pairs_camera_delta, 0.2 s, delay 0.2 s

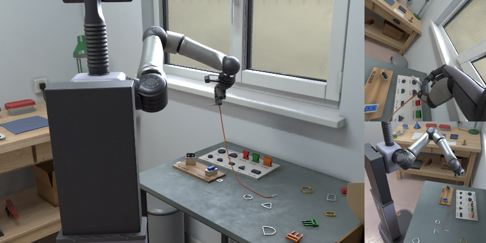R 143 -64 1673, -6 95 29, -11 -30 95, 0, tips 14 34 91, 16 44 93, 5 38 53, -9 37 47. Base. Camera 742, -2 -95 -31

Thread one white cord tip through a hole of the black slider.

position x=-52 y=+53 z=+91 rotation rx=-0.3 ry=-12.0 rz=-2.4 grip=+1 thumb thumb_x=+5 thumb_y=+25 thumb_z=-22 index index_x=+6 index_y=-24 index_z=-24 middle middle_x=+0 middle_y=+0 middle_z=+0 ring ring_x=+0 ring_y=+0 ring_z=+0 | base forward=+0 left=+0 turn_left=+0.0
